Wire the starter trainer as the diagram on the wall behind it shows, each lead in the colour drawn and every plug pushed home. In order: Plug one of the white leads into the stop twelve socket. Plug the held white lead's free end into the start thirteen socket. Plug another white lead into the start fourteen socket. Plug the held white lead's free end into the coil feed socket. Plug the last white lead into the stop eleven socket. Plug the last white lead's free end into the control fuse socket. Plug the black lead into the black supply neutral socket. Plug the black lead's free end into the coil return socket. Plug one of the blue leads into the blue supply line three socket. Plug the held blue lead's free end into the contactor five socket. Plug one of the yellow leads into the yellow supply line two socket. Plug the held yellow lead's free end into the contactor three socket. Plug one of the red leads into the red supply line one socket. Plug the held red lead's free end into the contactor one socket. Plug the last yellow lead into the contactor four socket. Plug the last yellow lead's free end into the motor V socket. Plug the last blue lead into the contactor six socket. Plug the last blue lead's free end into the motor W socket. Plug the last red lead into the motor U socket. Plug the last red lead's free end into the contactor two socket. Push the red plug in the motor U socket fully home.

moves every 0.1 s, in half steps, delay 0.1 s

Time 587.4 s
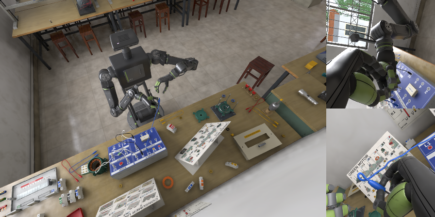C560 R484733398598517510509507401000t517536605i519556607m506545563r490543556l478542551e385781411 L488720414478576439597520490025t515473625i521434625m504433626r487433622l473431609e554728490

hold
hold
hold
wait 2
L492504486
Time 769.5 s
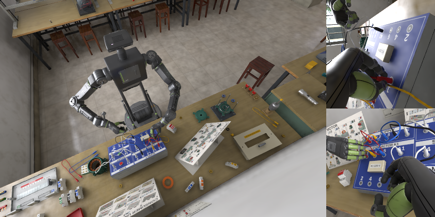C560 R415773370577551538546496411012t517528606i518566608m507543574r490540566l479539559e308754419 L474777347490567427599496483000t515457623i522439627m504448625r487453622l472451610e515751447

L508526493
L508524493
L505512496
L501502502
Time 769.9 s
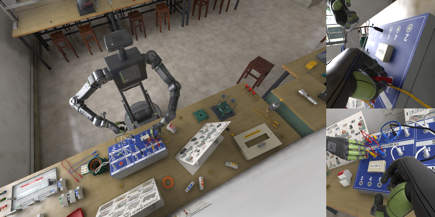C560 R415773370577551538546496411012t517528606i518566608m507543574r490540566l479539559e308754419 L474777347491567426599496484000t515457623i522439627m504448625r487453622l472451610e515751448

L499502503
hold
hold
hold
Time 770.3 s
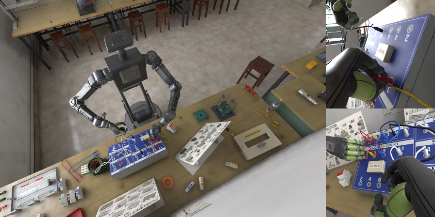C560 R416773369577551538546496411012t517528606i518566608m507543574r490540566l479539559e308754419 L474777347491568427599495484000t515457623i522439627m504448625r487453622l472451610e516751448

Lt502487494i498518494m501503498r500499500l500499500
Lt501498499i499508497m500496500r500492501l499495500
Lt500511501i499498498m500491500r499484500l499485501
Lt500515501i500491499m500486501r500483500l500483500
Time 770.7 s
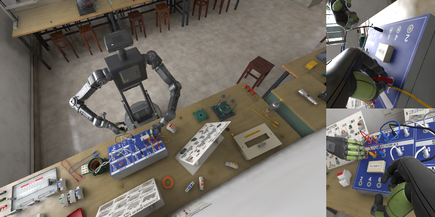C560 R416773369577551538546496411012t517528606i518566608m507543574r490540566l479539559e308754419 L474777347492568427599495484001t515459623i522439627m504447624r487448622l472448609e516751448

L501502502t500516501i499493498m500485501
Lt500508501m501488501r501494500l501494499
Li500500499m501492501r501497500l500497499
Li500501500r500497500l500498500
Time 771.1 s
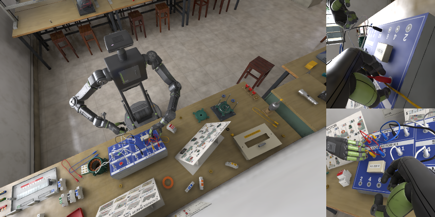C560 R416773369577551538546496411012t517528606i518566608m507543574r490540566l479539559e308754419 L474778347492568427599495484027t515474624i521432625m504432625r487434622l472432609e516751448

R501484502494494500500 L497486516t500499500
R503458503479482501500 L497464537
R506438504468474501500 L494446558501500502500m499500500
R508432505464472501500 L489438568501496502500m499503500r500501500e543486539
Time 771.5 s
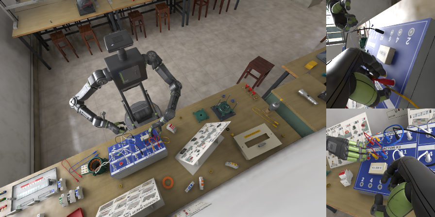C560 R416768369574555539553488416012t517528606i518566608m507543574r490540566l479539559e309753417 L474773352492568427599495484028t515473624i521433625m505428626r487432622l472431609e520751452

R510432505464472501500 L490440570502490506500m499504500e543484541
R510436505464472501500 L499440565504484509500
R512440504464472501500 L514444554507474512500m500502500
R515442505466472500500 L529446543508462516500
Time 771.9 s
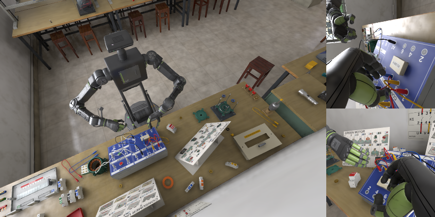C560 R417755369565566538569468435012t517528606i518566608m507543574r490540566l479539559e313753409 L473760365496569428600500494026t515473624i521433625m504432626r487433622l472431609e529747462

R517444506466472500500 L542452538510456520500
R519448506466472500500 L550454535510452522500
R520450507466472500500 L556458534512450521500
R523452509464472501500 L558460536512450521500
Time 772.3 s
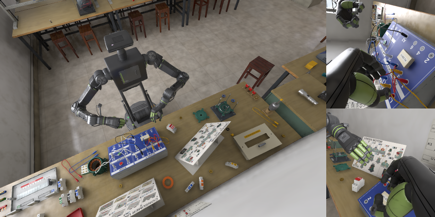C560 R421744369557575533581455461012t517528606i518566608m507543574r490540566l479539559e320752400 L482751373510574433595513528025t515473624i521433625m504433626r487433622l472431609e536744472

R524454508464472501500 L563462536510450522500
R524456508466472500500 L563464536510450522500
R527458509466474500500 L567466537512450521500
R529462508464474501500 L571468540512450521500
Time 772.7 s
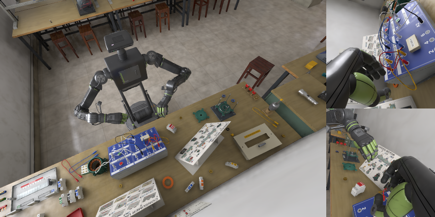C560 R426735370551583524586449492012t517528606i518566608m507543574r490540566l479539559e330750390 L496743381520581445575523562025t515473624i521433625m504433626r487433622l472431609e540741481

R531464508464472501500 L573470541510450522500
R531466509466472500500 L576472542510450522500
R534468511465472498500 L580472542512450521500
R535472508465472498500 L581474544512450521500
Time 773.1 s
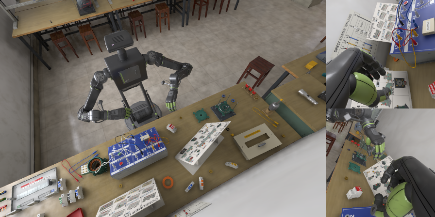C560 R433728371547587511584451523012t517528606i518566608m507543574r490540566l479539559e342746382 L513738390524589461542527586025t515473624i521433625m504433626r487433622l472431609e543736490

R537474507466472500500 L583478545512448519500
R538476509464474501500 L588480546512448519500
R540478510464474501500 L591480549512450521500
R542482510466472500500 L594484550512450521500
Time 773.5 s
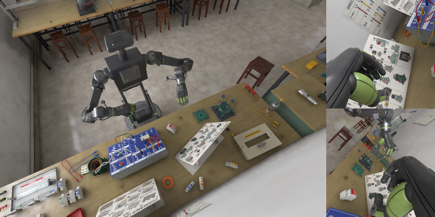C560 R441723372547588498576461551012t517528606i518566608m507543574r490540566l479539559e355740376 L531733401521595477503523597025t515473624i521433625m504433626r487433622l472431609e545730498

R542484510466472500500 L596486551512450519500
R542486510464474501500 L598486550512450519500
R533488509472480500500 L576488542508462514500
R515492505487490499500 L534494521505480507500
